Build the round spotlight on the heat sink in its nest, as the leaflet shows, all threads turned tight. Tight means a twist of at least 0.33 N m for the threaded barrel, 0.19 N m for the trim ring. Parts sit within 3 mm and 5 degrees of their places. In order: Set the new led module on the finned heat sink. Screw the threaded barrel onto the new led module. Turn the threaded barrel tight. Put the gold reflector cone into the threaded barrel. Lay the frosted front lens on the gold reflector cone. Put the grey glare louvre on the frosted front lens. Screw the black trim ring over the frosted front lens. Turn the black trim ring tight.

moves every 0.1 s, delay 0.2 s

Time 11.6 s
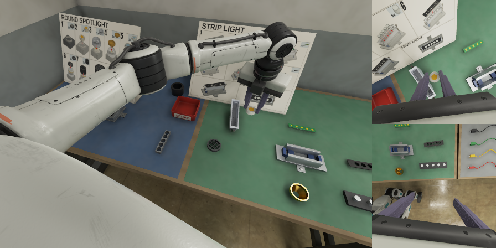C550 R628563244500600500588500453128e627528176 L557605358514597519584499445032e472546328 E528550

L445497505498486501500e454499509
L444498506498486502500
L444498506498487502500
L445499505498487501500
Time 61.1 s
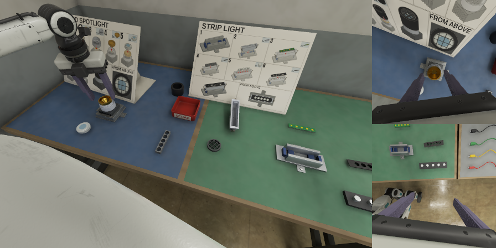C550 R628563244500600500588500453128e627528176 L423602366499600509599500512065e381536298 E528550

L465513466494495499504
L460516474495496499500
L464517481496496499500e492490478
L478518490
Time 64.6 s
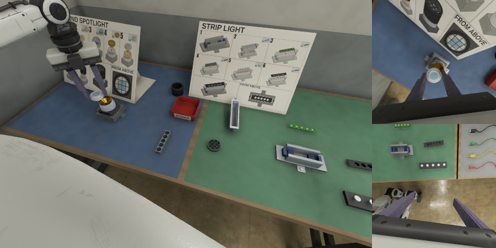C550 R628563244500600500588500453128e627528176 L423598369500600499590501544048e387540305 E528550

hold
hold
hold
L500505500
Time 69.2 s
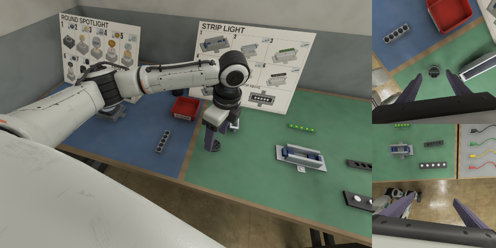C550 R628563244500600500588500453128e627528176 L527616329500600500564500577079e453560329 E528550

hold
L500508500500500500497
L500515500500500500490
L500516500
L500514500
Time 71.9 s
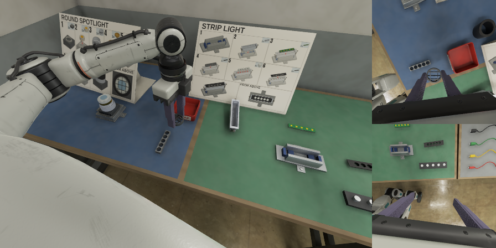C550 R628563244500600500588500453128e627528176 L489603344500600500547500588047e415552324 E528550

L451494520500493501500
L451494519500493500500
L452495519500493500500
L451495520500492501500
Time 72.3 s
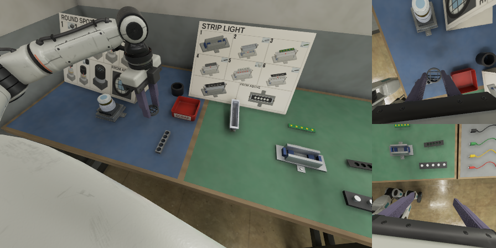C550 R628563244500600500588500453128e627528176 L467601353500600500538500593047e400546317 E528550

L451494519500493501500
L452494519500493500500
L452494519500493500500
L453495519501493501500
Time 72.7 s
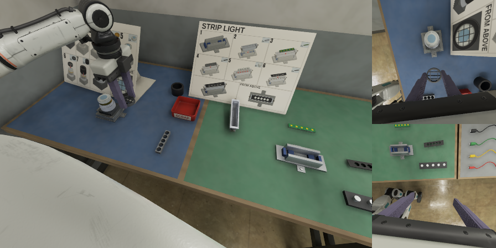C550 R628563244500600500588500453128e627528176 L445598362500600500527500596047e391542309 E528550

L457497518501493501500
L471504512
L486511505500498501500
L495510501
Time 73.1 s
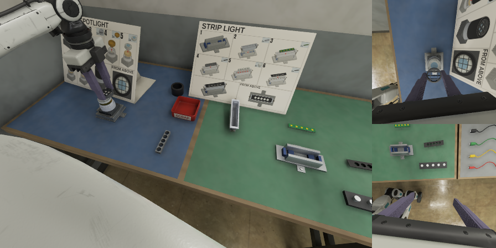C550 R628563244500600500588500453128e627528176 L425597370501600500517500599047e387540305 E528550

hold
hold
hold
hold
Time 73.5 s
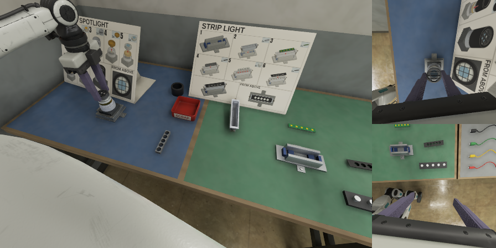C550 R628563244500600500588500453128e627528177 L423600370500600500516500599047e387540305 E528550

L500504501
L500508501
L501508500
L501506500
hold
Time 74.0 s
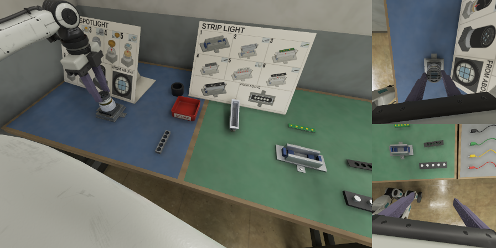C550 R628563244500600500588500453128e627528176 L423602371500600500516500599047e387540305 E528550

L500502500
hold
hold
L500501500500500500518
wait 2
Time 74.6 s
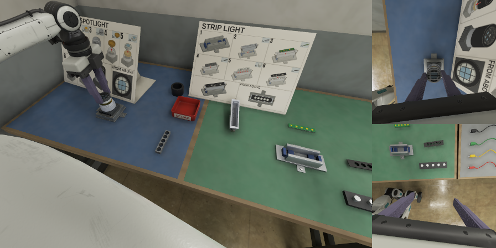C550 R628563244500600500588500453128e627528177 L423603371500600500516500599047e387541305 E528550

hold
hold
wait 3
L501489500
L505481500500499500503
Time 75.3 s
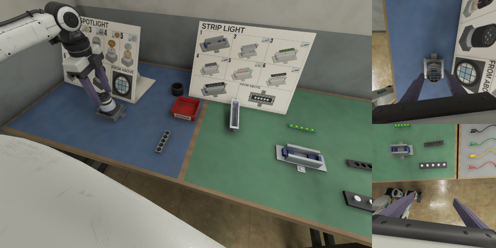C550 R628563244500600500588500453128e627528177 L423603370500600500516500599065e387541305 E528550

L523485502501495499500
L542494504501491497507
L552500505501489497500e520506520
L554504505501488497503
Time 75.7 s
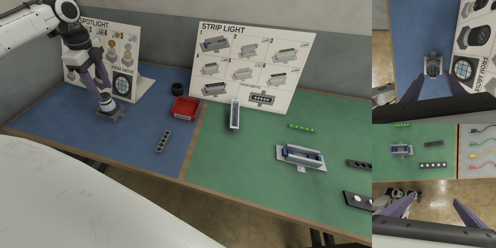C550 R628563244500600500588500453128e627528177 L431597371501600501511499599065e391542309 E528550

L554505506501488497500
L554506507501488496504
L554505510501488496500
L552505514501487496504
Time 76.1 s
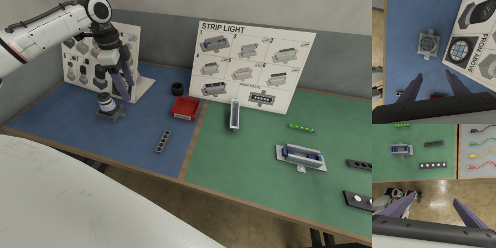C550 R628563244500600500588500453128e627528177 L455599374506600503492498600080e402546319 E528550

L550506519501487496500
L547506526501488496503
L540505535501489496500
L531505542501489496500
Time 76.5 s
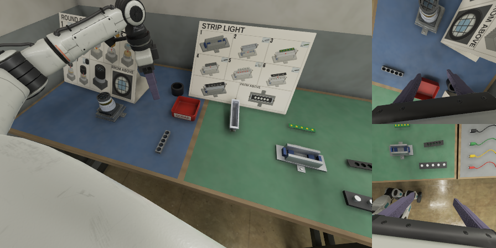C550 R628563244500600500588500453128e627528177 L478601381510599505472498596087e420550327 E528550

L523506542501491497500
L517507539501493497500
L510510528502495498500
L504514514502498500503
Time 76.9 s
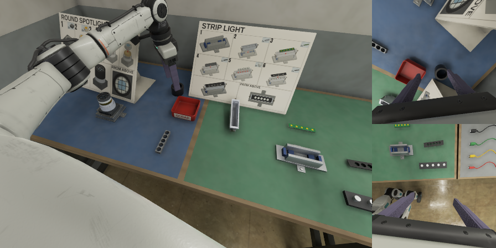C550 R628563244500600500588500453128e627528177 L491604398515599506458501591087e443547332 E528550

L500512505
L499505502501500500500
hold
L499500500
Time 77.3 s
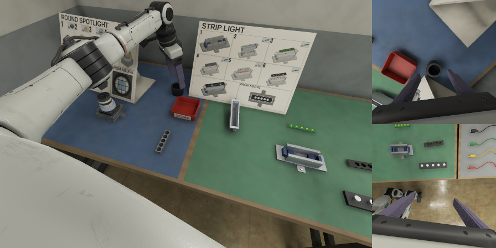C550 R628563244500600500588500453128e627528177 L493609403515599507455500589090e448547332 E528550

hold
hold
L500507500500500500497
L499514500500500500492
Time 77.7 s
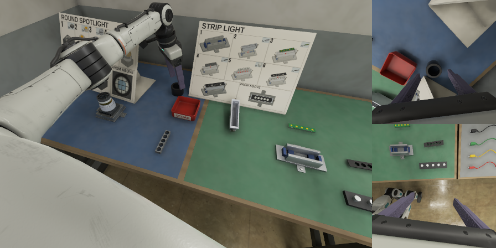C550 R628563244500600500588500453128e627528177 L493609403515598508455500589090e447548332 E528550

L500519500
L500521500500500500489
L500519500
L500514500e499503498
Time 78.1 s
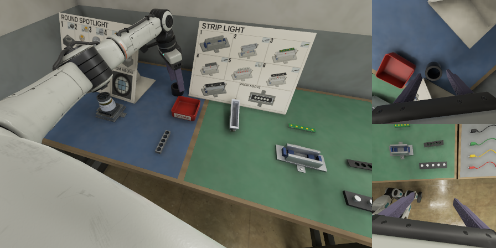C550 R628563244500600500588500453128e627528177 L493615403515599508455500589078e448551331 E528550

L500507500
hold
L500500500
L500500500500500500470
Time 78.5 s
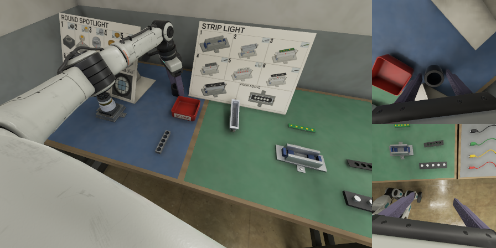C550 R628563244500600500588500453128e627528177 L493620403515599508455500589079e448552331 E528550

hold
hold
hold
hold
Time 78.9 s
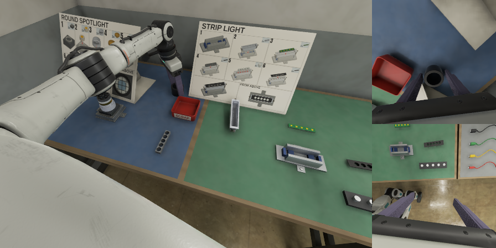C550 R628563244500600500588500453128e627528176 L493620403515599508455500589058e448552331 E528550

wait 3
L500490500
L499478498
L493466492500499500500
L486460484500498500500
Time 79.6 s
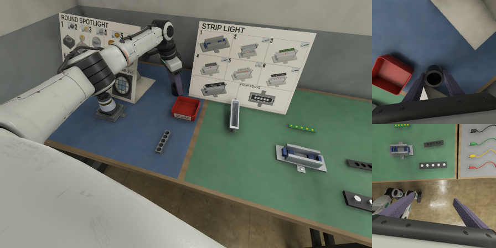C550 R628563244500600500588500453128e627528176 L493617403515599508455500589057e447550331 E528550

L476468474499496499500
L467480466499495499500e443500489
L459488466499494500500
L455491469498494500500
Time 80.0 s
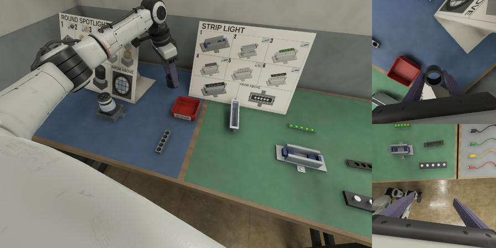C550 R628563244500600500588500453128e627528177 L485603395515598510451499587057e425549329 E528550

L452491475498494500500
L450491479499493500500
L449491482499493500500
L448491484499494500500
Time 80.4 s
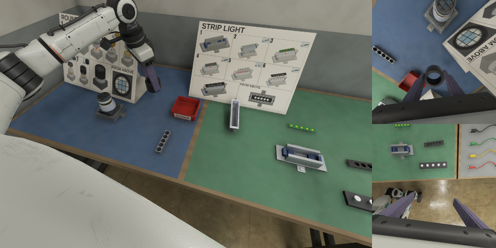C550 R628563244500600500588500453128e627528176 L464598382514598511443499582057e403547319 E528550

L447491485499494500500
L448491486499494500500
L449491486499494500500
L454493487500494500500
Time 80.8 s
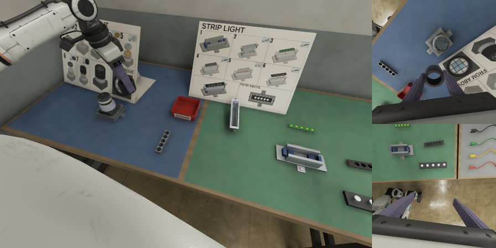C550 R628563244500600500588500453128e627528177 L438594375513598512434500575057e387541306 E528550

L468502492500496500500
L484511496499498500500
L495510499499499501500
hold
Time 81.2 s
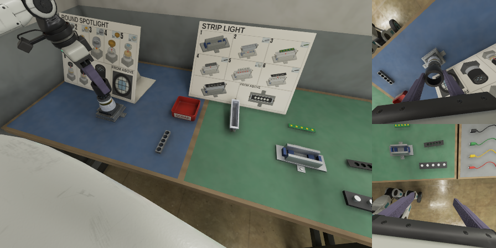C550 R628563244500600500588500453128e627528177 L424595371513598512429501571057e380534296 E528550

hold
L500499500
L500500500
L500506500
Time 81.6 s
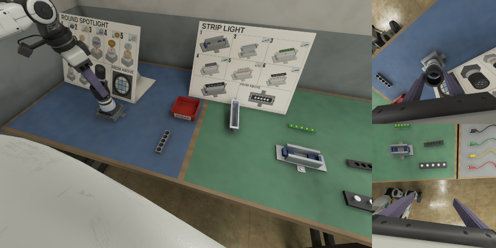C550 R628563244500600500588500453128e627528177 L424595371512599512429500571057e380535296 E528550

L500512500
L500514500
L500514500
L500513500
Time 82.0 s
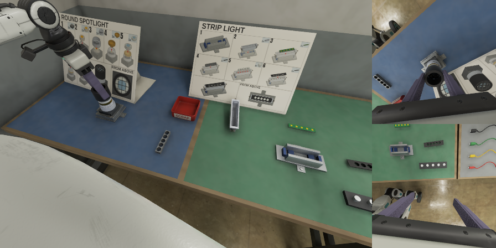C550 R628563244500600500588500453128e627528176 L424600371512599512429500571057e380535296 E528550

L500512500
L500510500
L500508500
hold
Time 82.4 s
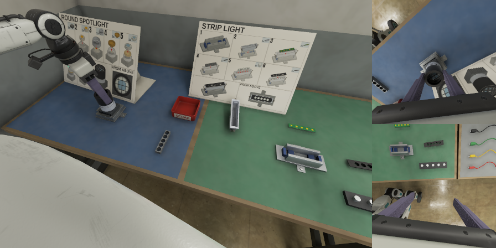C550 R628563244500600500588500453128e627528177 L424605371512599512429500571057e380535296 E528550

L500502500
hold
hold
L500502500500500500514
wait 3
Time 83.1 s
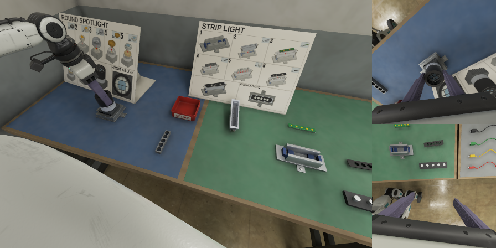C550 R628563244500600500588500453128e627528177 L424606371512599512429500571057e380535296 E528550

hold
hold
L500499500499500500500
L500499500498500502500
L500499500496499505500
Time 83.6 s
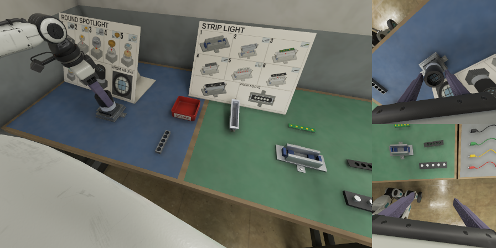C550 R628563244500600500588500453128e627528177 L423606371512599512429500571071e380535296 E528550

L499498500493499507500
L500499500493499507500
L500499500495499505500
L500499499497499503500
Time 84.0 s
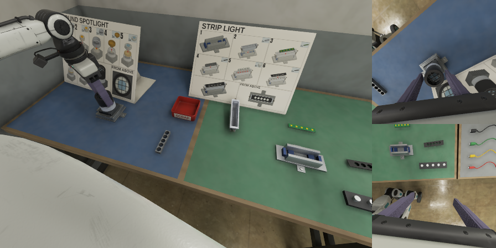C550 R628563244500600500588500453128e627528177 L424605371504600504429500570071e385540303 E528550

L500499500498500502500
L500500500
hold
L500500500501500500477
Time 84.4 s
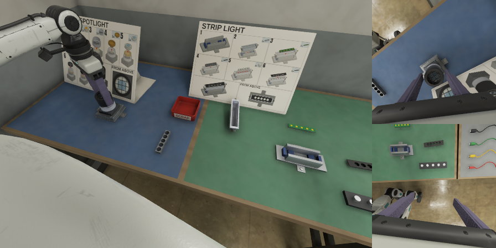C550 R628563244500600500588500453128e627528177 L424605371500600500428500570071e387542305 E528550

L500500500
hold
hold
hold
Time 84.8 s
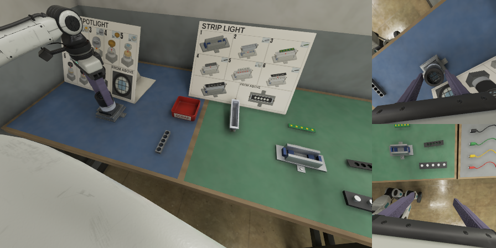C550 R628563244500600500588500453128e627528177 L424605371500600501428500570061e387542305 E528550

hold
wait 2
L500501500500511500500
L500501500500524500500
L500501500500536500500
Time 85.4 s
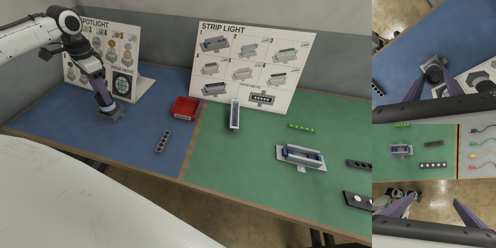C550 R628563244500600500588500453128e627528177 L423605371500600501437500578057e387542305 E528550

L500501500500546500500
L500501500500550500500e500497501
L500501500500551500500
L500501500500552500500
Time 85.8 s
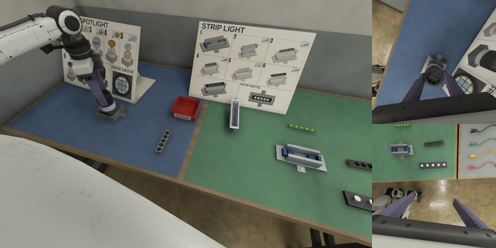C550 R628563244500600500588500453128e627528177 L423605371500600500492500600057e387541305 E528550

L500501500500552501500
L500501500500551501500
L500501500500551500500
L500501500500551500500
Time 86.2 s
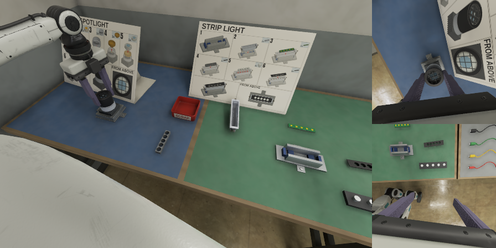C550 R628563244500600500588500453128e627528177 L424605370500600500566500575057e387541305 E528550

L500501500500551501500
L500501500500552500500
L500501500500552500500
L500501500501551500500
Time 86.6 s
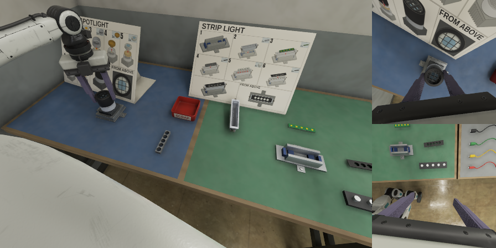C550 R628563244500600500588500453128e627528177 L423605370500600500600500495057e387542305 E528550

L500501500501551500500
L500501500500551500500
L500501501500551500500e500497501
L500501500501552500500
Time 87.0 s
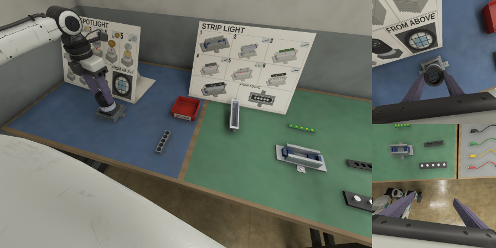C550 R628563244500600500588500453128e627528177 L423605370500600500574500433057e387542305 E528550

L500501500501552500500
L500501500500551500500
L500501500500551500500
L500501500500551500500
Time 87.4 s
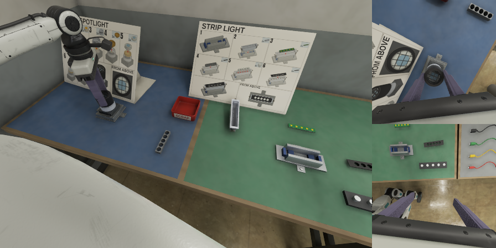C550 R628563244500600500588500453128e627528177 L423605370500600500504500400057e387541305 E528550

L500501500500551500500
L500501500500551500500
L500501500500552500500
L500501500500552500500
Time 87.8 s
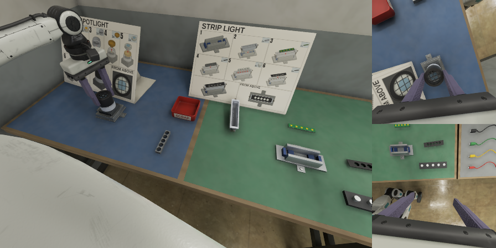C550 R628563244500600500588500453128e627528177 L423605371500600500432500427057e387541305 E528550

L500501500500551500500
L500501500500551500500
L500501500500549500500
L500501500500540500500
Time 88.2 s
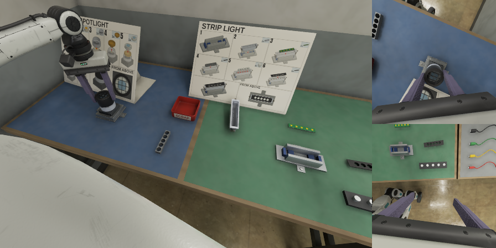C550 R628563244500600500588500453128e627528177 L423605371500600500400500498057e387541305 E528550

L500501500500529500500
L500501500500516500500
hold
hold
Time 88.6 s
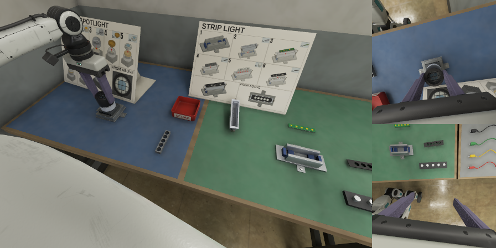C550 R628563244500600500588500453128e627528177 L423605371500600500410500543057e387541305 E528550

L500501500500500500514
hold
hold
hold
L500499500500497500500
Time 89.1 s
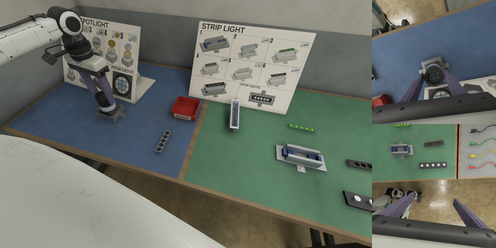C550 R628563244500600500588500453128e627528176 L423606370500600500410500543071e387541305 E528550

L500499500500488500500
L500500500500477500500
L500500500500464500500e499496500
L500500500500454500500
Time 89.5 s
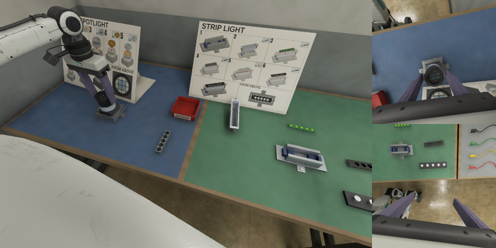C550 R628563244500600500588500453128e627528177 L423606370500600500403500525071e387542305 E528550

L500499500500450500500
L500501500500449500500
L500501500500449500500
L500500500500449500500
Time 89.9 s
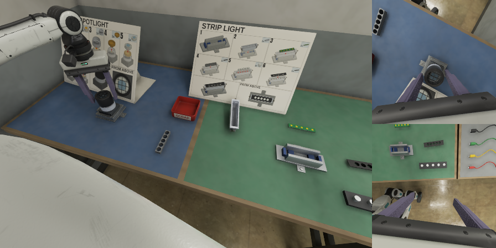C550 R628563244500600500588500453128e627528177 L423606370500600500412500453071e387541305 E528550

L500499500500449500500
L500500500500449500500
L500500500500448500500
L500500500500448500500
